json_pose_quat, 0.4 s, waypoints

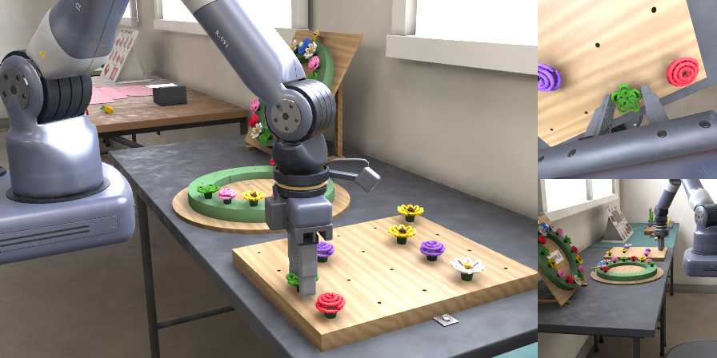R 318 -374 44, 0 0 -100, -21 -98 0, 39. Base. Camera -17 -1006 396, 40 87 -29, 91 -42 -2
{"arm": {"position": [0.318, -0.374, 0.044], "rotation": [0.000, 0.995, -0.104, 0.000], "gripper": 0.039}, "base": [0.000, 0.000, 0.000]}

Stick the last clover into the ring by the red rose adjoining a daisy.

{"arm": {"position": [0.319, -0.374, 0.050], "rotation": [0.001, 0.995, -0.105, 0.001], "gripper": 0.018}}
